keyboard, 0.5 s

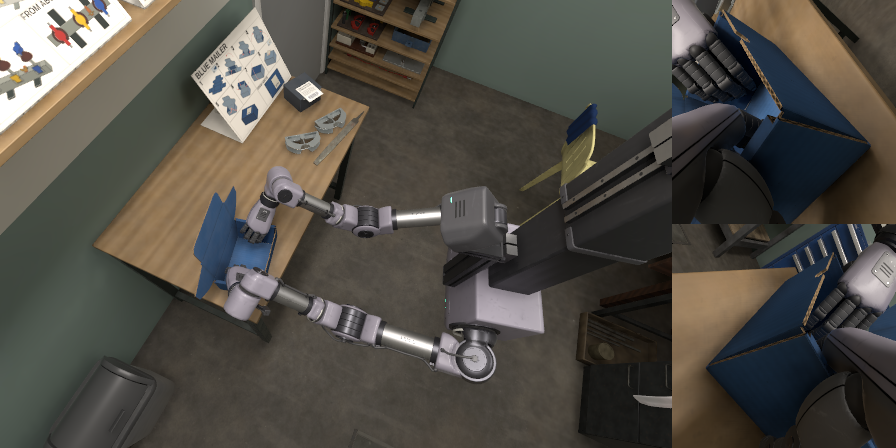R -165 1092 470, -40 91 7, -16 0 -99, 39, tips 15 25 125, 23 80 126, 5 78 125, -13 73 122, -33 71 110. L -203 1094 269, -40 92 -7, -12 -13 -98, 68, tips 15 -6 125, 25 -92 125, 5 -87 126, -14 -83 122, -36 -84 109. Base. Camera 1940, 9 90 42, 99 -10 0

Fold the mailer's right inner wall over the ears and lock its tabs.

R> x7 thumb 0 6 0 ring 0 1 0 little 1 -6 0 L> x1
